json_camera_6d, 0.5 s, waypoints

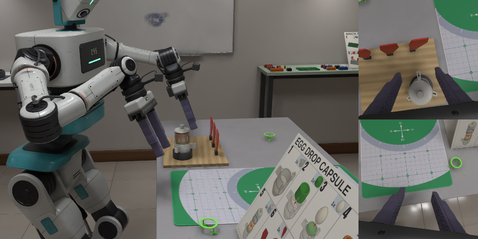R -50 84 1178, 43 89 17, -23 29 -93, 60. L 49 11 1479, 35 89 28, 3 29 -96, 76. Base. Camera 589, -1 -96 -29
{"right": {"position": [-0.050, 0.084, 1.178], "rotation": [0.876, -0.356, -0.326, -0.229, 0.289, -0.930], "gripper": 0.060}, "left": {"position": [0.049, 0.011, 1.479], "rotation": [0.938, -0.338, -0.076, 0.027, 0.291, -0.956], "gripper": 0.076}, "base": [0.000, 0.000, 0.000]}

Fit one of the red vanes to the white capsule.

{"right": {"position": [-0.050, 0.085, 1.178], "rotation": [0.876, -0.356, -0.326, -0.228, 0.290, -0.929], "gripper": 0.060}, "left": {"position": [0.088, 0.009, 1.476], "rotation": [0.675, -0.496, 0.546, 0.700, 0.199, -0.685], "gripper": 0.076}, "base": [0.000, 0.000, 0.000]}
